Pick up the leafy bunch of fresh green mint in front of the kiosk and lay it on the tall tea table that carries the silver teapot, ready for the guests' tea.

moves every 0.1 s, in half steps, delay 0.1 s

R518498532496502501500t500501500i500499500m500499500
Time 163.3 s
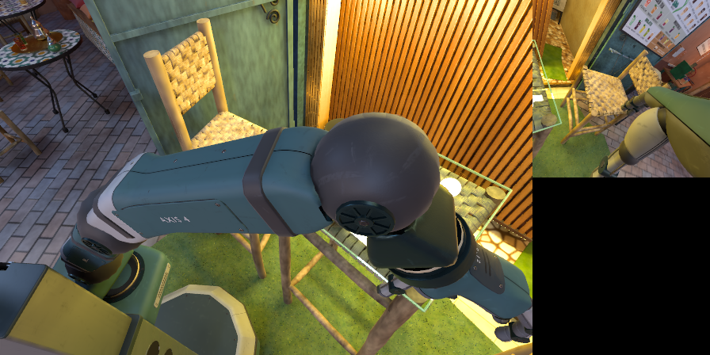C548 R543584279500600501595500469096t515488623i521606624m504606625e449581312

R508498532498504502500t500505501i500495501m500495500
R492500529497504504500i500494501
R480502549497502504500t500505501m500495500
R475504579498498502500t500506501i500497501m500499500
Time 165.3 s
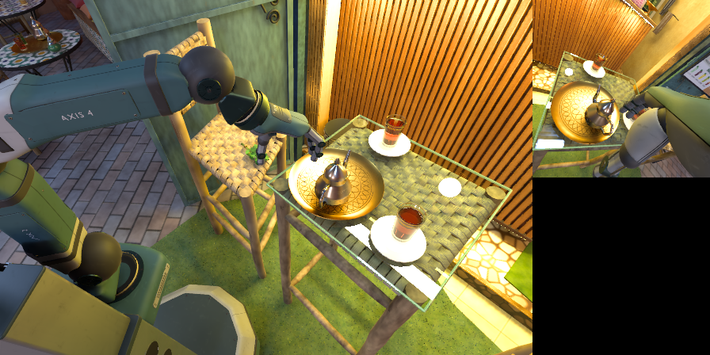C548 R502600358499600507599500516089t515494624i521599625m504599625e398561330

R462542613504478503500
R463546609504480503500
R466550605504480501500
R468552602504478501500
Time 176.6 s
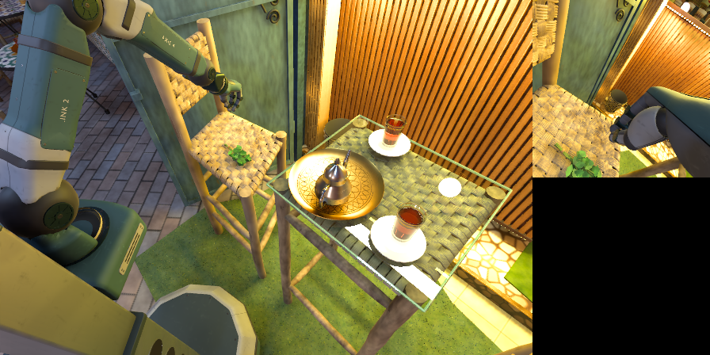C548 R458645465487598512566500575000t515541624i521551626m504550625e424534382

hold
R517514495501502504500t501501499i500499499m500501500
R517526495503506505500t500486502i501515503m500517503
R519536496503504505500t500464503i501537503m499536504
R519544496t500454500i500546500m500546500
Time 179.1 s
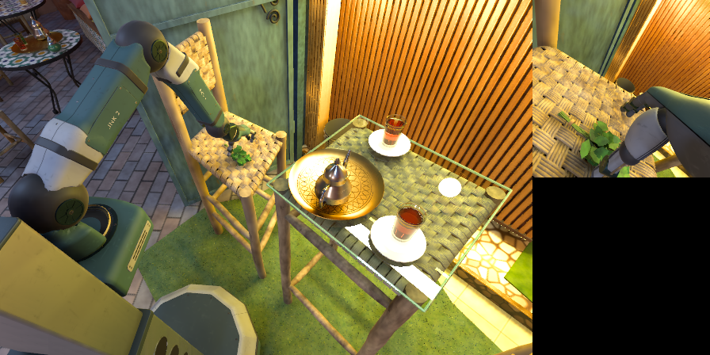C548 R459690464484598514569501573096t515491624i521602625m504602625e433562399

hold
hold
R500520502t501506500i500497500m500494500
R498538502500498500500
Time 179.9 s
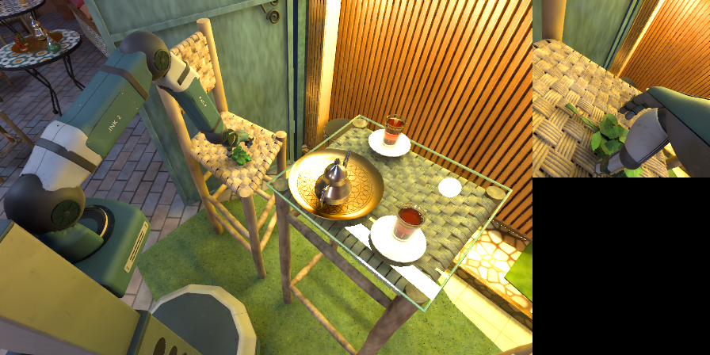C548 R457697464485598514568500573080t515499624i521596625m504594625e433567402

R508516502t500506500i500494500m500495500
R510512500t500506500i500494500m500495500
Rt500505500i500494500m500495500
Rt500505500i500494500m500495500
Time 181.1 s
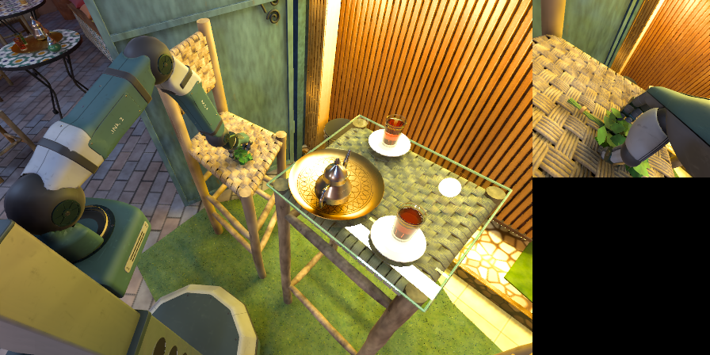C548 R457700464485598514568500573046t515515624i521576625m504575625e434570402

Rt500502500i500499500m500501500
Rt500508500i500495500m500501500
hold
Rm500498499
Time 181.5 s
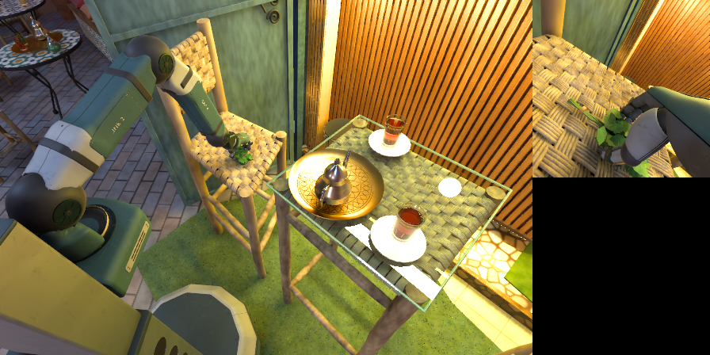C548 R457699464485598514568500573045t515516625i521576625m504575625e434570402

Rt500505499i500496499m500497499
hold
R506504499
R508504500
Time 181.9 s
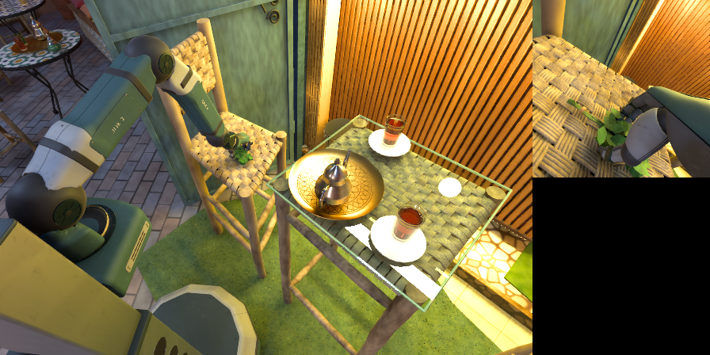C548 R457699464485598514568500573044t515516624i521575625m504574625e434570402

hold
hold
hold
R506488501
R506470501
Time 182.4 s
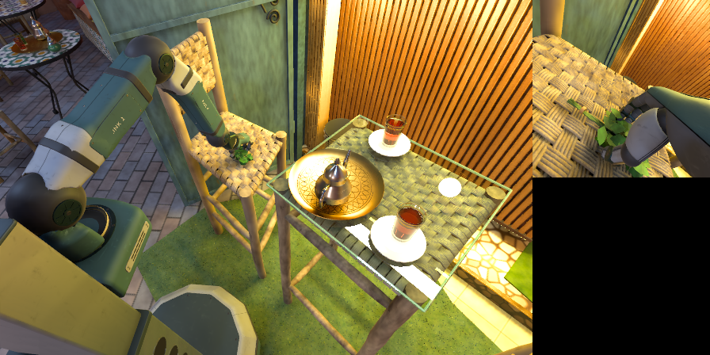C548 R458699464485598514568500573044t515516624i521575625m504574625e434570402

R510446500
R517428497500502500500
R527412497500504500500
R536406495500506502500
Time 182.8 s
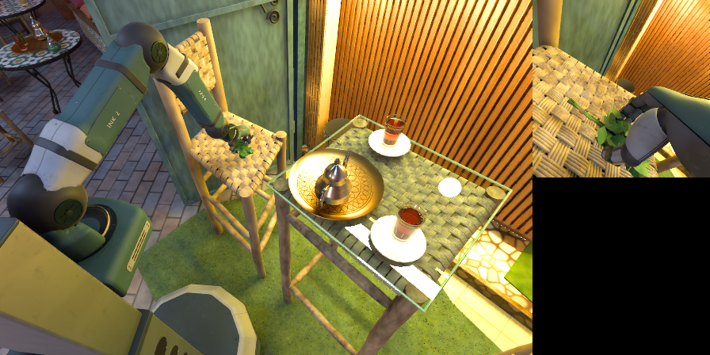C548 R459688464485598514568500573044t515516624i521575625m504574625e433560399

R546406493500508502500
R557412491498510500500
R567418488498510500500
R576424484500512500500
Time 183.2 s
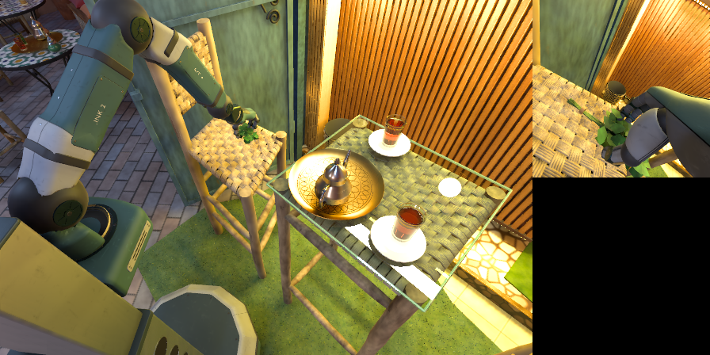C548 R468668462486598515573500569044t515516624i521575625m504574625e432546389

R581432479500514500500
R586438476500516502500
R591442473500516502500
R592446467500516500500
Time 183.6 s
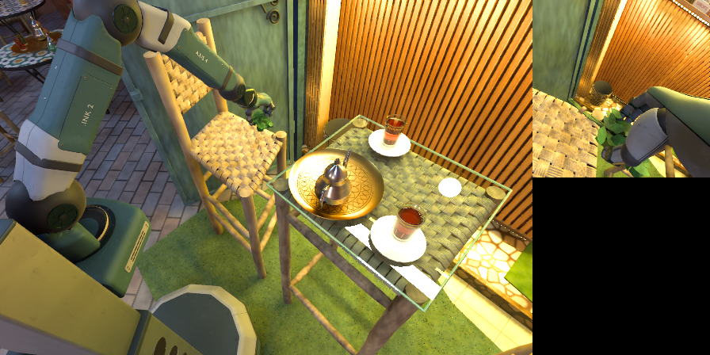C548 R484651458487598516579500561044t515516624i521575625m504574625e435539381

R591448460500514500500
R590450456500516500500
R589452450500516500500
R588452446500516500500
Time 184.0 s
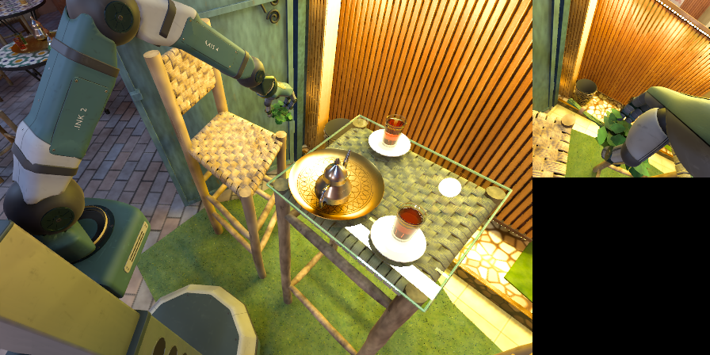C548 R501639450489598518586500551044t515516624i521575625m504574625e438536374

R583452441500516500500
R579450438500516500500
R576452433500516500500
R572452430500516500500
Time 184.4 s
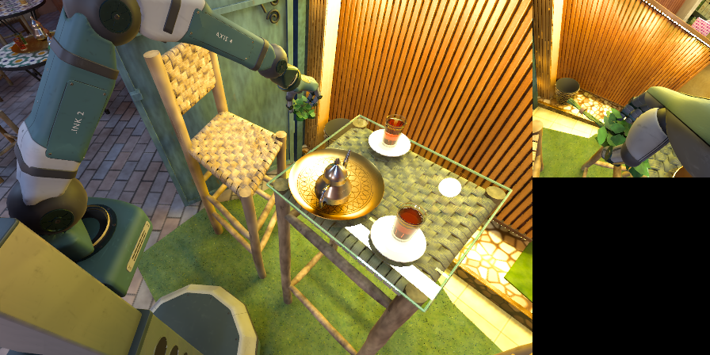C548 R518628438491598519592501540044t515516624i521575625m504574625e441533366

R569454428500516500500
R569456428500516500500
R573460426500516500500
R573464426500516500500t501506500
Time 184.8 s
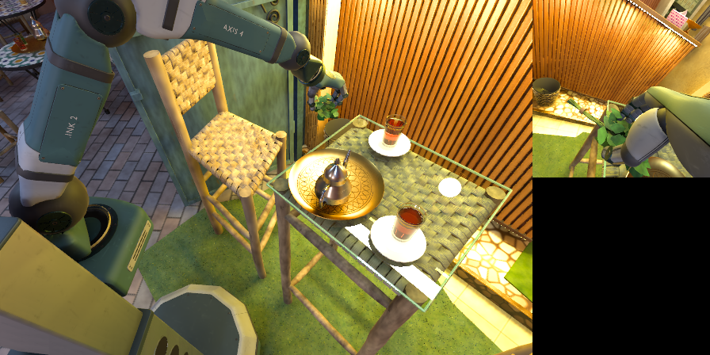C548 R533618423494598520596500528044t515516624i521575625m504574625e442530359

R574468425500516500500
R574470425500516500500
R574472423500516500500
R572474420500516500500
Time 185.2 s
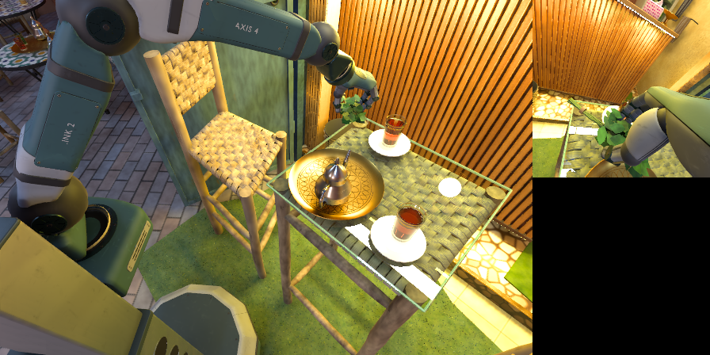C548 R547609407496598521599500516044t515516625i521575625m504574625e446531353

R573478418500516500500
R573484418500516500500
R576494421500516500500
R580506424500516500500
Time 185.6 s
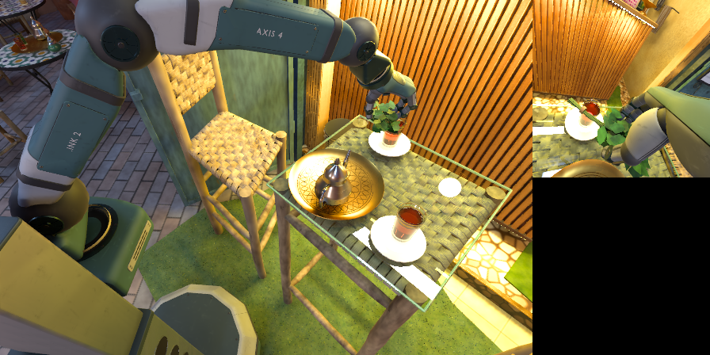C548 R562604390499598521600501504044t515516625i521575625m504574625e453534348

R581522428500514500500
R580538436500512500500
R574556445500510498500
R566574454500508498500
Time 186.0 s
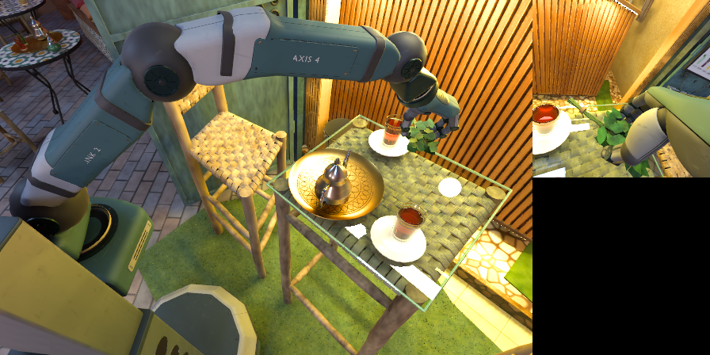C548 R579607375500598521600501493043t515516625i521575625m504574625e464546344

R553590465500506498500
R541596477500504498500
R527594487
R516582493
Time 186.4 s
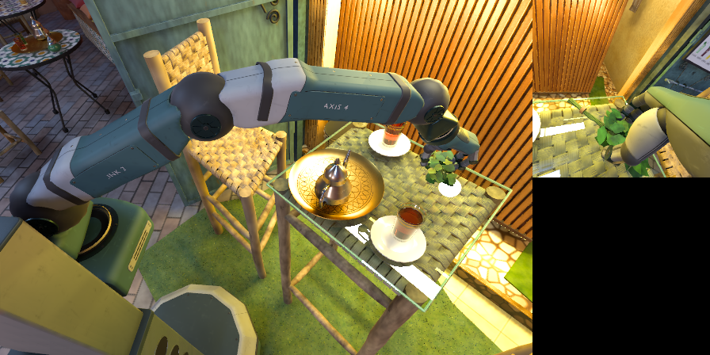C548 R590625367502598521599501488043t515516625i521575625m504574625e474562342

R509562498500500500500
R504542499
R502522498
hold
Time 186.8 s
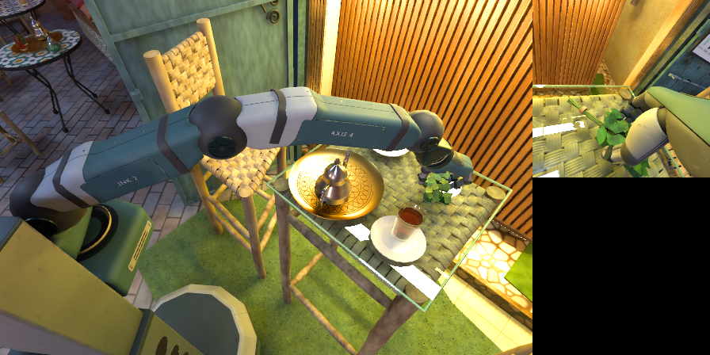C548 R593638366502598521599501488043t515516625i521575625m504574625e477570342

R500502500
hold
hold
R500506502
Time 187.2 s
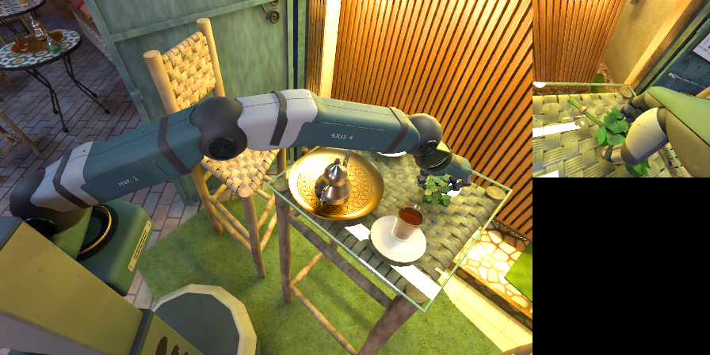C548 R592639366502598521599501488043t515516625i521575625m504574625e477570342

R500512502
R502514500
R502514500
R500512500
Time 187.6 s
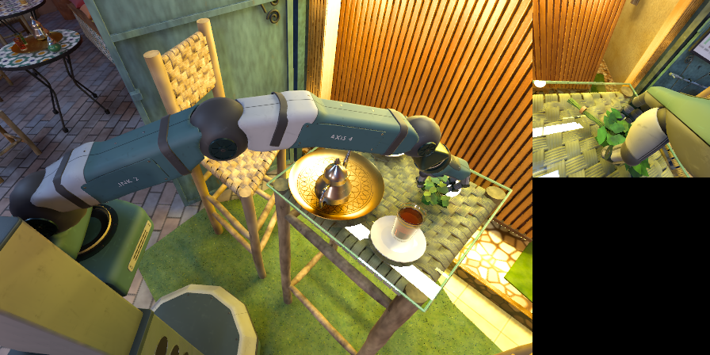C548 R592641366502598521599501488043t515516625i521575625m504574625e477571342

R500512500
R502514500
R502514500
R500514500
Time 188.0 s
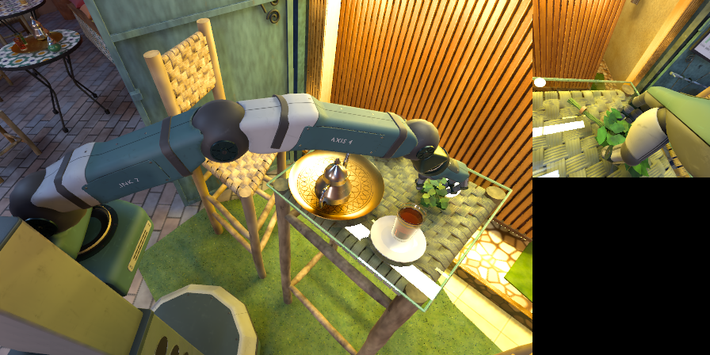C548 R592643366502598521599501488043t515516625i521575625m504574625e478572342

R500514500
hold
hold
R502504500
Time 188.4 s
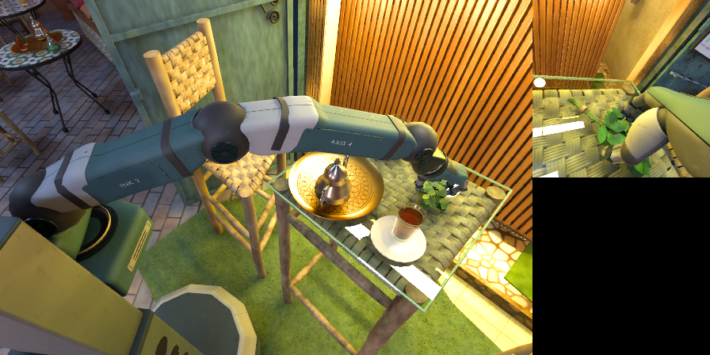C548 R593644366502598521599500488043t516516625i521575625m504574625e478573342

hold
R500504500500500500500
R500504502
hold
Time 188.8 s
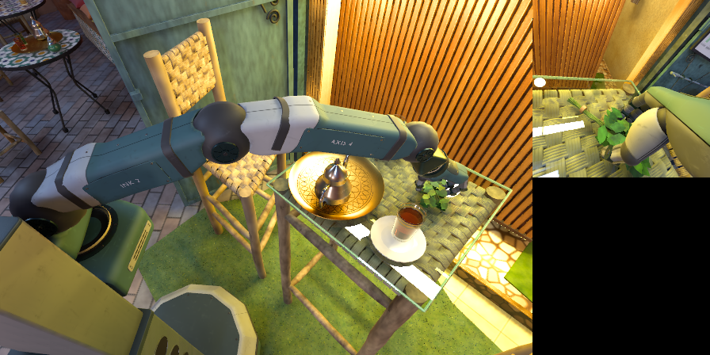C548 R592644366502598521599500488043t516516625i521575625m504574625e478572342

hold
Rt500504499i500498500m500499500
R500502500t500501500i500499500m500499500
Rt500498500i500501500m500502500
R502498500t500496500i500504500m500504500
R502486500t500494500i500507500m500508500
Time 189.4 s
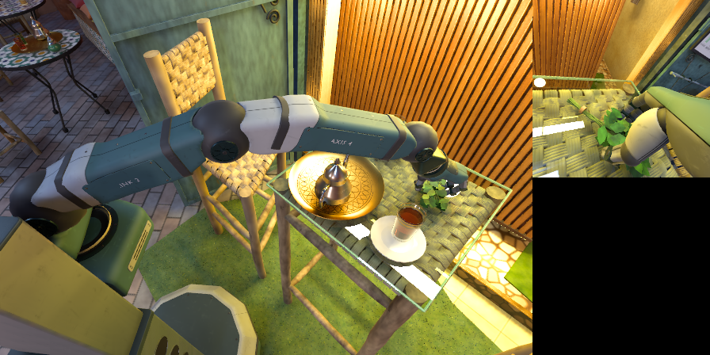C548 R592643366502598521599500488045t516515625i521576625m504575625e478572342

R500470500t500485500i500516500m500517500
R496450499t500488500
R492432500
R486418499m500503500
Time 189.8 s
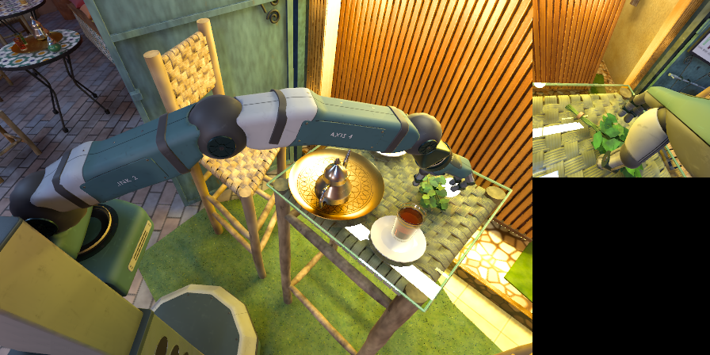C548 R592637366502598521599500488073t515502625i521591625m504590625e476569342

R478410496
R469420494
R467434494
R473456495
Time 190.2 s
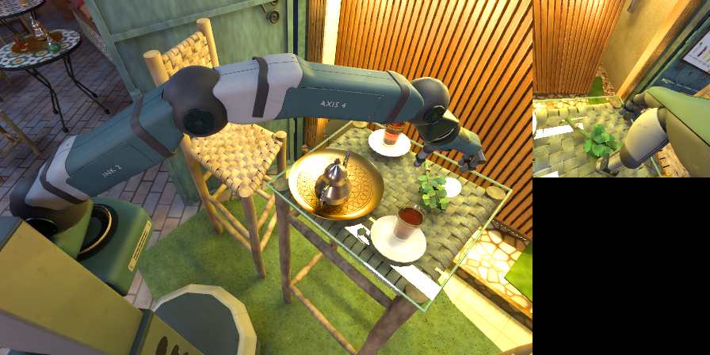C548 R587619365503598521599500488078t515500625i521593625m504593625e471555341

R480474496
R490492498
hold
R500504502
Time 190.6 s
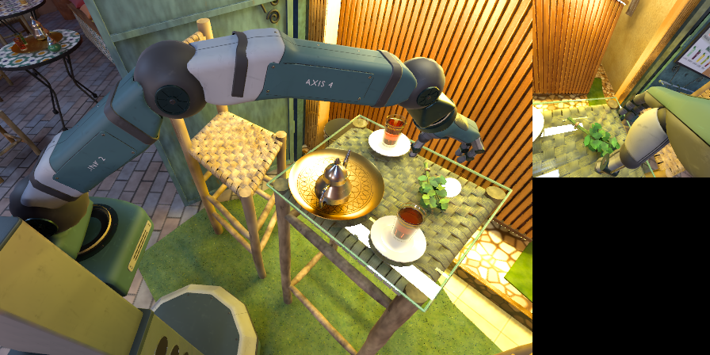C548 R583611364502598521599500488078t515500625i521593625m504593625e466548340

hold
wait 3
R500502500
R498502500
hold
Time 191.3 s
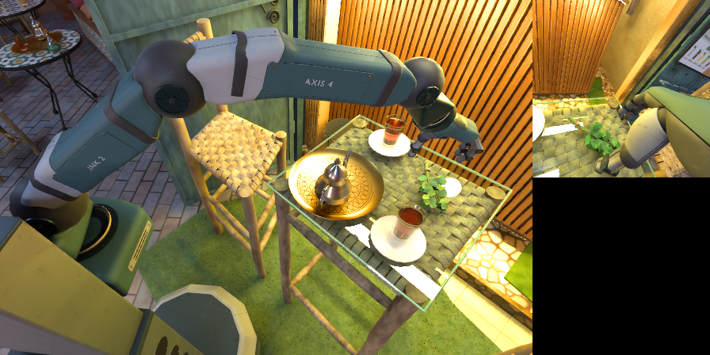C548 R582611364502598521599500488078t515500625i521593625m504593625e466548340

hold
hold
hold
hold
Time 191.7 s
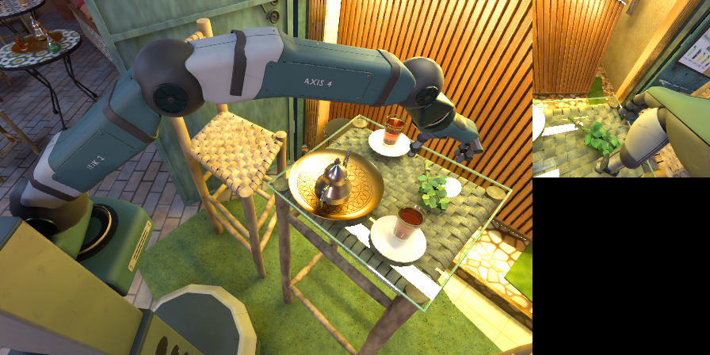C548 R582611364502598521599500488078t515500625i521593625m504593625e466547340

hold
hold
hold
hold
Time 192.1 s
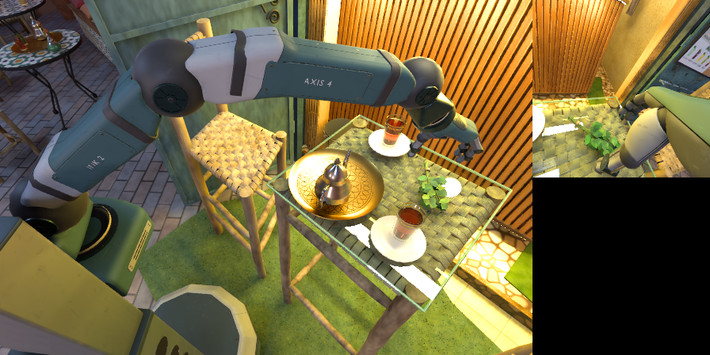C548 R582611364502598521599500488078t515500625i521593625m504593625e466547340

done
